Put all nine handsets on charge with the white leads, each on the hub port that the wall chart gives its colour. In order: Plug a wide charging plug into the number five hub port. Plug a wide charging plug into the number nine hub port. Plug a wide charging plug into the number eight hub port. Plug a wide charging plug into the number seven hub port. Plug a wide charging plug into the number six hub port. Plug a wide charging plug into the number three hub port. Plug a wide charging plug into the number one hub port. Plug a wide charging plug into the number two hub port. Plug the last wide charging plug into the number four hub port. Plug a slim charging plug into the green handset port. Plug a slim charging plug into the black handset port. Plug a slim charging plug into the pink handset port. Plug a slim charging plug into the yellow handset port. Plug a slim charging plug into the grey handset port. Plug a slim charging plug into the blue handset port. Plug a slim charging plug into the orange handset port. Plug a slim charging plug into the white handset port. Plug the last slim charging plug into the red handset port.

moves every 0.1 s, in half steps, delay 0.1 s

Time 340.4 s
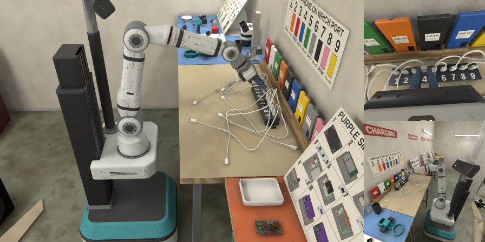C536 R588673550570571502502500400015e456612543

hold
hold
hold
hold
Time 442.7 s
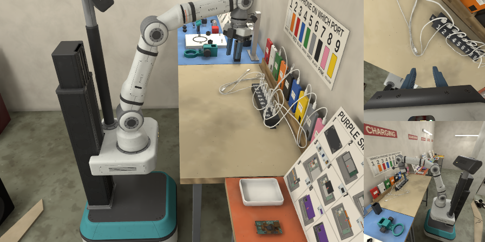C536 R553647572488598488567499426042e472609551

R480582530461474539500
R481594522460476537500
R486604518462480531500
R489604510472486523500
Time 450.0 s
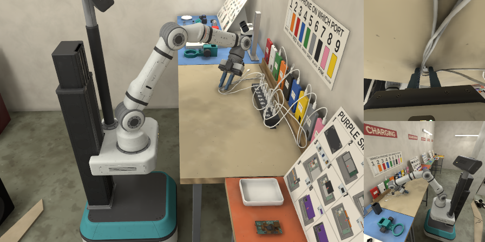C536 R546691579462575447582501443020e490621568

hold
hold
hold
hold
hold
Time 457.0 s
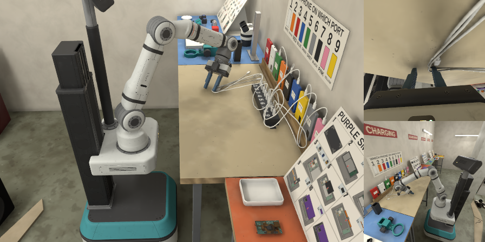C536 R529690576462575447582501443037e477613564

R488500501
R493496501
R497492501
R500488500
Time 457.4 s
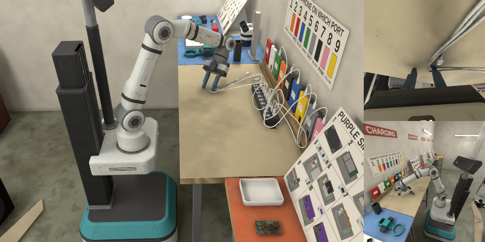C536 R528690576462575447582501443037e476613563

R501488498
R501488498
R503488499
R503488499
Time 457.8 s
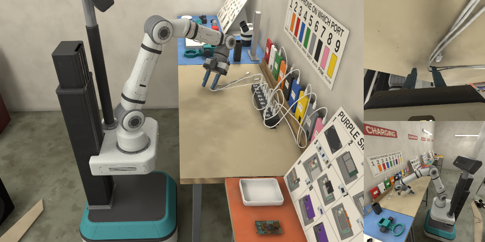C536 R528688576461575447582502443037e475612563

R503488499
R503488499
R503490499
R503490499
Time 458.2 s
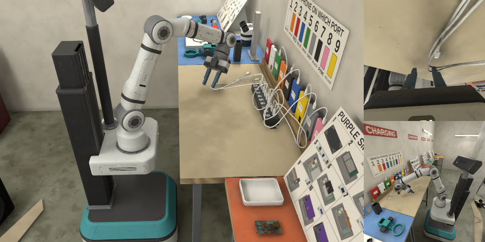C536 R529685576461575447582502443037e475612563

R500492500
hold
hold
hold
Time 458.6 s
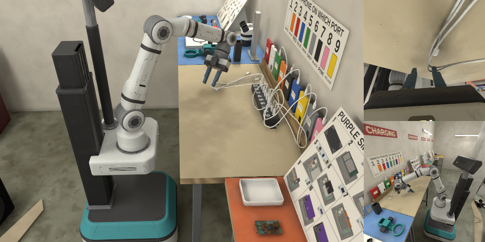C536 R529684576461575447582502443037e475612562

R520502504498504499495
R542506510497508501500
R552508510495510502500
R546506510495510502500
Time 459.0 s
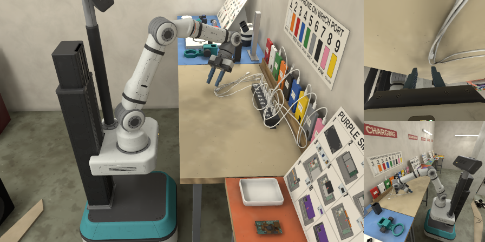C536 R534684577459574447580501440032e479614564

R526502505
R510502502
hold
hold
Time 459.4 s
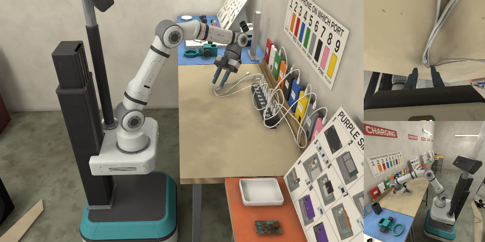C536 R539685578457573447578500437032e486618567

hold
hold
hold
R478500499498510499488
R460502497498520499500
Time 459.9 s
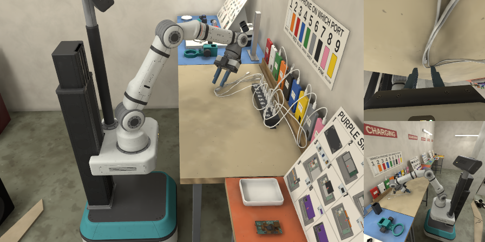C536 R539685578457573447577500437032e486618567

R454508495500516500500
R460516496
R475512498
R490504498
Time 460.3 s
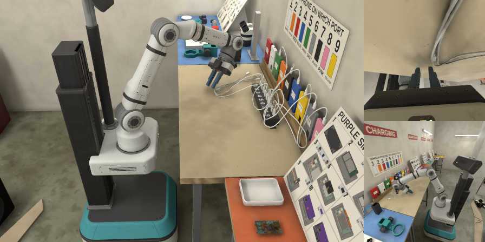C536 R530687577452573451571500430020e481615564

hold
R500500500
hold
R500504500
R502510501
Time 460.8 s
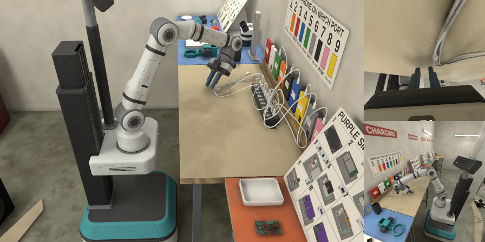C536 R530688577452573451571500430020e481615564

R502512501
R499512502
R501506498501500498500
R507502494
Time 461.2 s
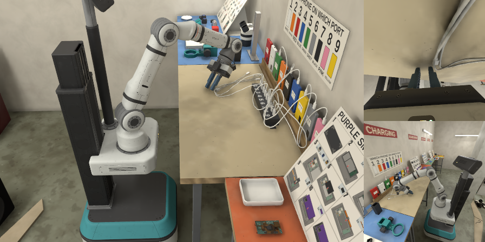C536 R530690577452573451571500430020e481615564

R509500491
R508500492
R508498492
R509500491
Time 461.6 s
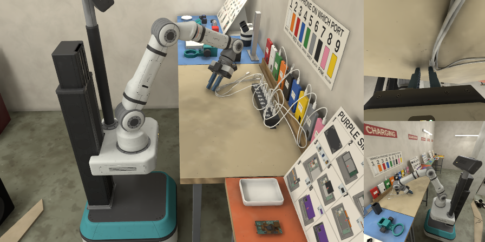C536 R531690576452573452571500430020e482615564

R509500491
R509500491
R508500492
R508500492
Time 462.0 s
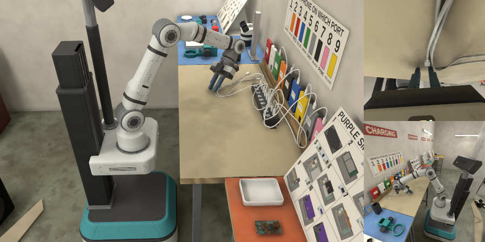C536 R533690574452573452571500430020e483616564

R508500492
R509500491
R509500491
R509498491
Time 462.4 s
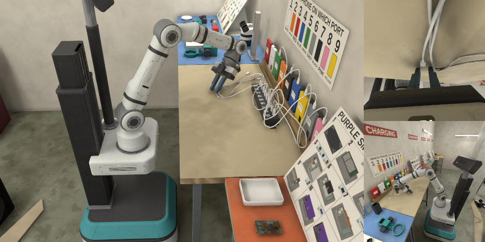C536 R535690572452573452571500430020e484616563

hold
R499500502
R494500508
R493500510
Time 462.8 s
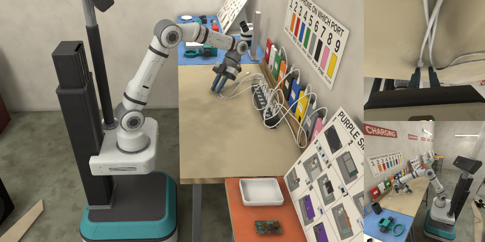C536 R536690572452573452571500430020e484616563

R495500506
hold
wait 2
R501498503500502500500
R506498507500504500500
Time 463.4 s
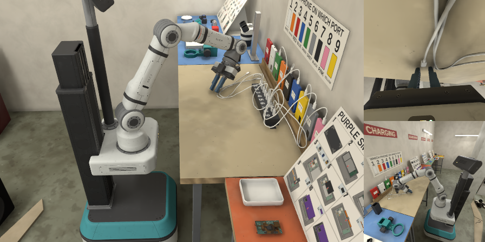C536 R535690573453573451571500430020e484616563

R508500508499506502500
R508502506499508502500
R508500506500508500500
R508500508500508500497
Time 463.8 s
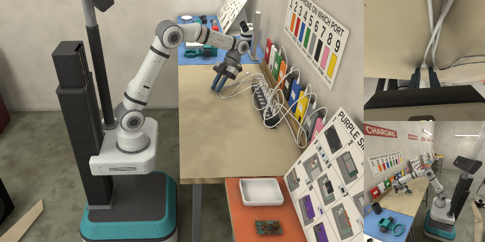C536 R536690574450573453568500427020e486618564

R507500510500508500497
R509500509500508500500
R509498509500508500500
R509500509500508500500
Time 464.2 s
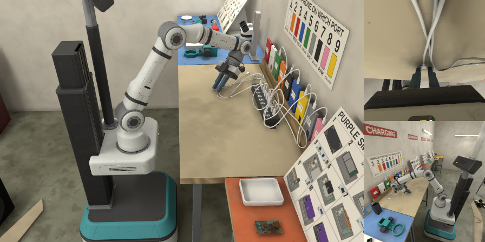C536 R538690576447573456564500423017e489619565

R508500508500506500500
R506500507500506500500
R505500504
R502500501500502500500
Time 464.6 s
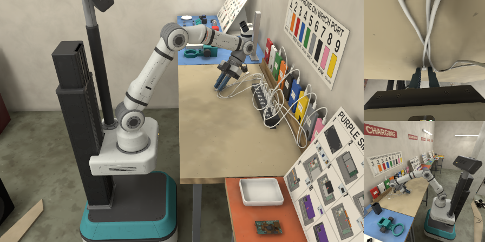C536 R540690578445573459560500420017e491621565

hold
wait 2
R500502500500500500483
hold
hold
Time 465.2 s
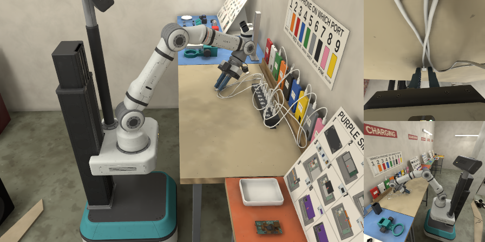C536 R540690578445573460559500419017e492621565

hold
hold
hold
R500498500
R500486500
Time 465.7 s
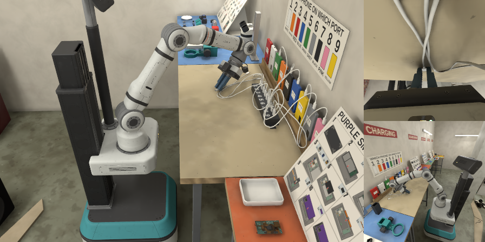C536 R540690578445573460559500419011e492621565

R500474500
R500478500
hold
hold
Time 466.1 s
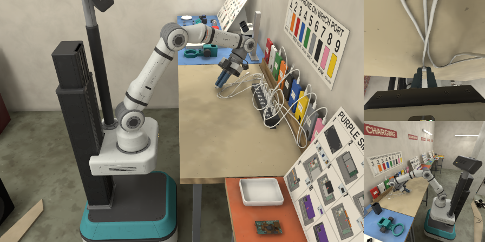C536 R540687578445573460559500419011e491621565

hold
R495478491
R491454481503502497500
R495424472511506485500
R505406469516508474500
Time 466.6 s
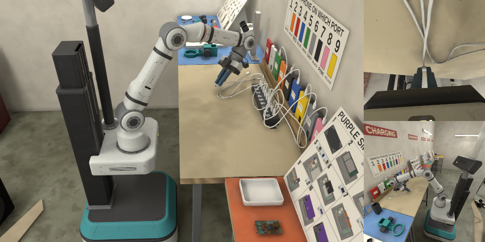C536 R539682576445574461559500419011e489619563

R517404472523512462500
R527414479527516455500
R536428483528518451500
R543438486527518449500
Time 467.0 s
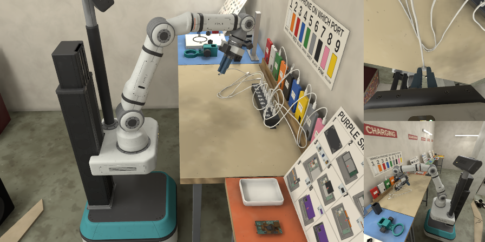C536 R543663571463590478551500414011e476611554

R550446485525518448500
R556450488521518448500
R564456489519520447500
R572462490518520445500
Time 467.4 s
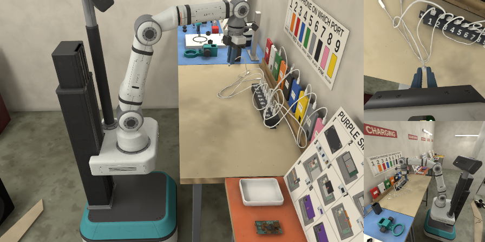C536 R553651568498600499539500408011e465607548

R578468491518520445500
R582472493514522445500
R590476494511524446500
R596480495508526447500
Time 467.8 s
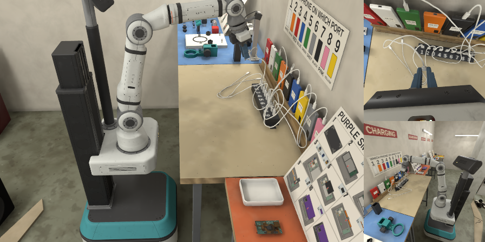C536 R569643566537592509524500403011e457605545

R611490497507524450500
R621496499504522456500
R618508500501516472500
R600520501500508485500
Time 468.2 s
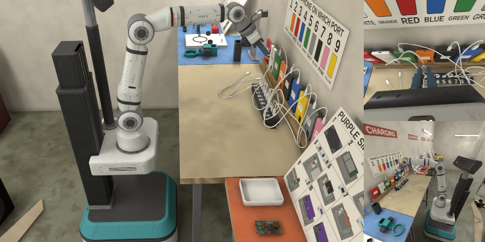C536 R592640565568573504506500400011e461606546

R572528501
R543530502499500497500
R521520503
hold
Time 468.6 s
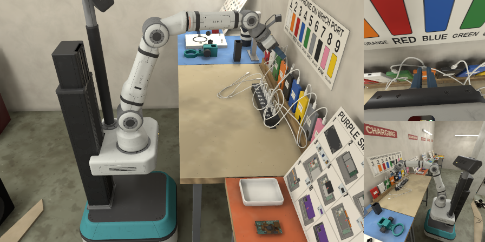C536 R608644565573569502502500400011e474610548

hold
hold
R500502500
R500506500
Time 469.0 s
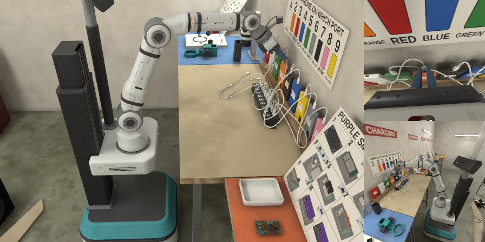C536 R609645566573569502502500400011e475610548

R500510500
R500512500
R500510500
R500510500
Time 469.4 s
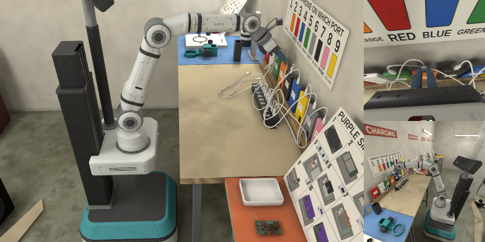C536 R609647566573569502502500400011e475610548

R500512500
R498512499
R500516500
R500518500
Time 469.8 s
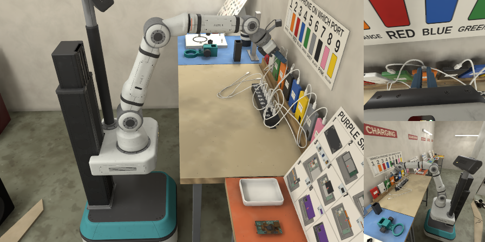C536 R609648566574567502502500400011e474610548

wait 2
R502514501
hold
R502518501
R502522501
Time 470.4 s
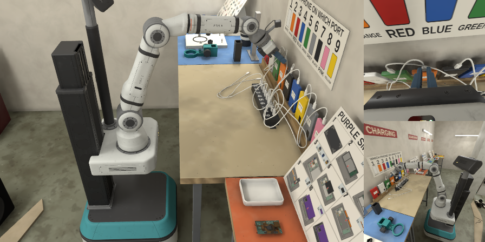C536 R609649566574567502502500400011e474610548

R502526501
R502530501
R502528501
R502534501
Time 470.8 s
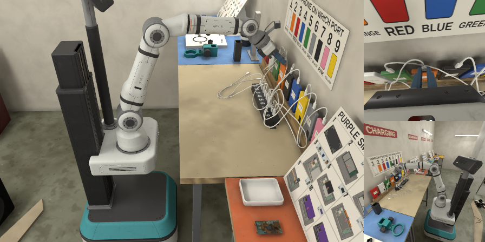C536 R609650566575566502502500400011e474610548

R504502502499500502500
R504502502499500506500
hold
hold
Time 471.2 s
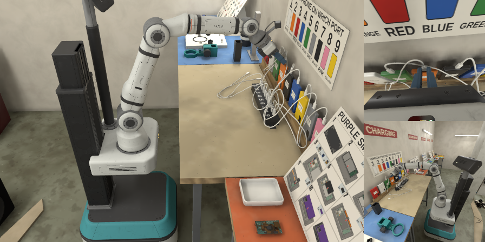C536 R609650566574567502502500400011e474610548

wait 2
R500504500499500502510
R500504500501500503509
R500504500501500503500
hold
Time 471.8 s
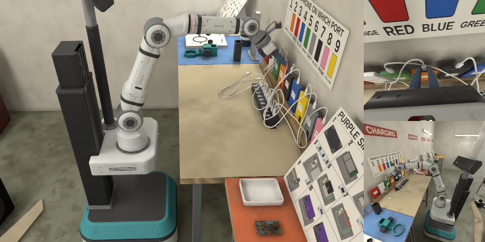C536 R609650566573568502502500400020e475610548

R496496500
R482484501
R462468501498500499500
R436452502492492499500
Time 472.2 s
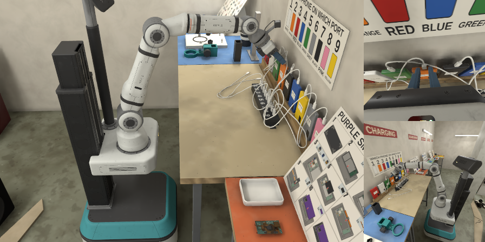C536 R607648566573568502502500400020e473609548

R415446504481482498522
R413454509470472498500
R424470514461464498500
R440488517457460498500
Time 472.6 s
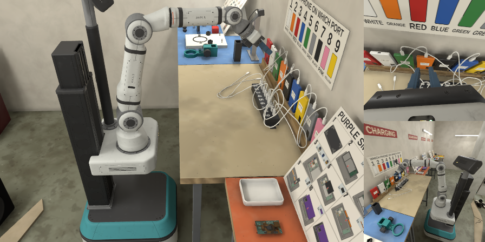C536 R590638567574567502517484403026e458605546

R450496519457458498500
R457504523457458498500
R461510524458458497500
R465512524458458497500
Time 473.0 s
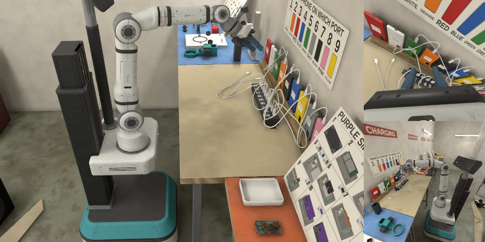C536 R579638571575566503544454423042e447603544

R466516527458458497500
R470520528458460497500
R472522529458460497500
R476524529458458497500
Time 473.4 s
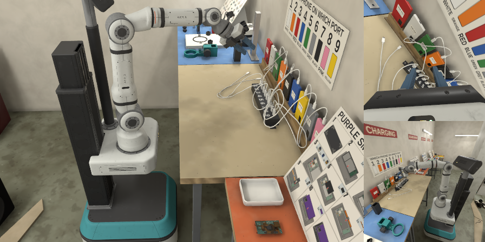C536 R572642577576564506560432457042e440603543

R480528530458458497500
R480528530458460497500
R483530529458460497500
R485532528458458497500
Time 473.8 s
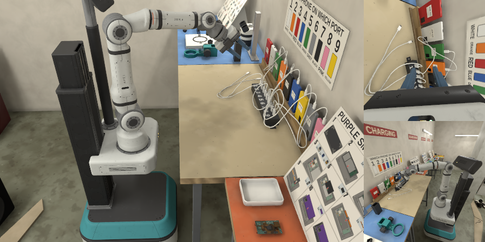C536 R567648583576564508564423500042e438603542

R489534530457458498500
R493534530458458497500
R496538529458458497500
R499538526458460497500
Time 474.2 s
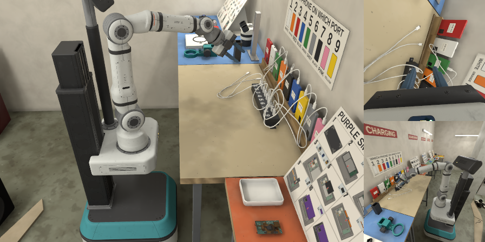C536 R565656590575565511553430548042e439603542

R502538525458460497500
R510538522458458497500
R513538521458458497500
R518540519458458497500
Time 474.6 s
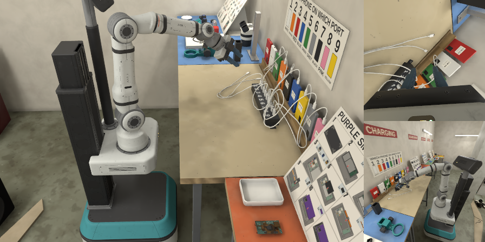C536 R567663595574566513534447578042e443603544

R521538518458458497500
R526540516456460496500
R534542517456460496500
R548550519458460497500
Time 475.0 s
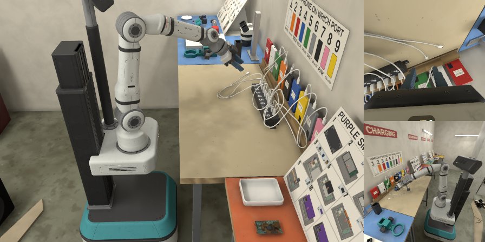C536 R571672598572568513506475597042e450604548

R565556520462462496500
R579554520475472498500
R583544515487486499500
R570530509
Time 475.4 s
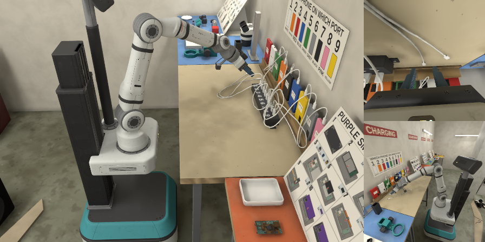C536 R586683603570570513482499598042e465607555

R551516508
R527504503
R509500500500500500500
hold
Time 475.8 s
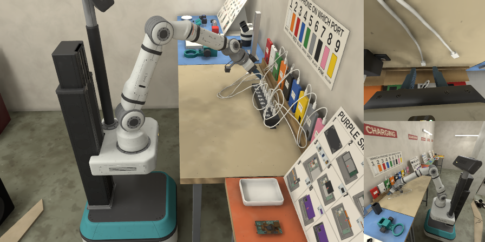C536 R595687604570570513482500598042e476612559

hold
R500500500500500500477
R500502500499502497500
R498506499500504496500
R498510499
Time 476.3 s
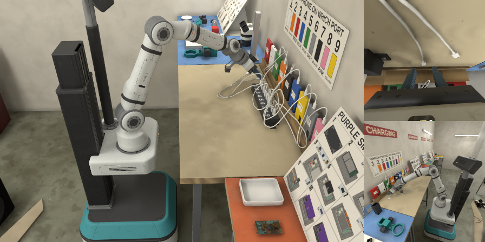C536 R595687604571569513482500598036e476612559

R500510500501502498500
R500512500
R500512500
R500512500
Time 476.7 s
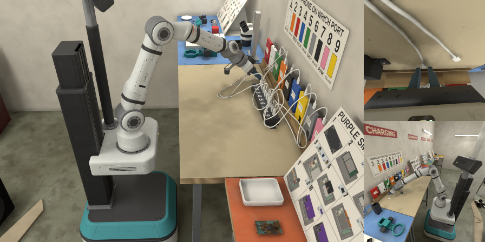C536 R595689604572568512484500599019e476612560

R500512500
R500500500
hold
hold
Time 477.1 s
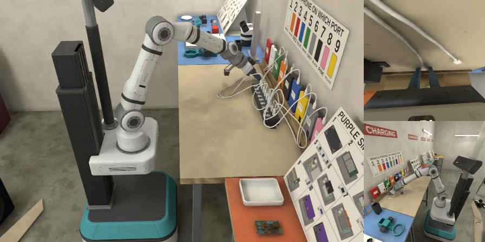C536 R595690604572568512484500599019e477612560

hold
hold
hold
R500500500500500500481
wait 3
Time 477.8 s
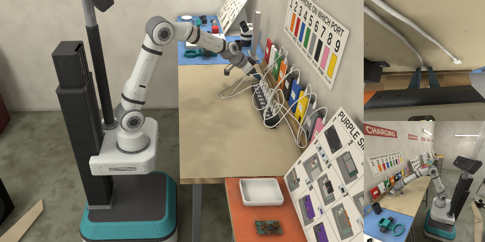C536 R595690604572568512484500599014e477612560

hold
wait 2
R498490499
R498476499
R500474500
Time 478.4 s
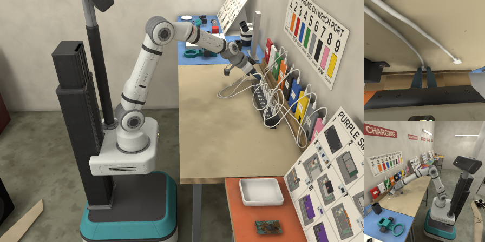C536 R595689604572568512484500599011e476612560

hold
hold
hold
R476496494
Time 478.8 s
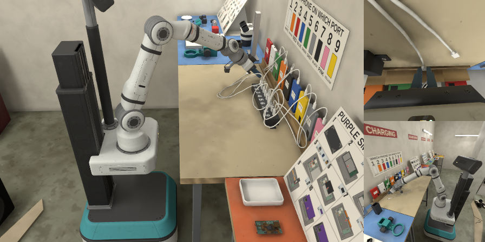C536 R595686604572568512484500599011e475612559

R452490490504504500500
R429476488518518499500
R423470490531530503500
R433466492540538504500
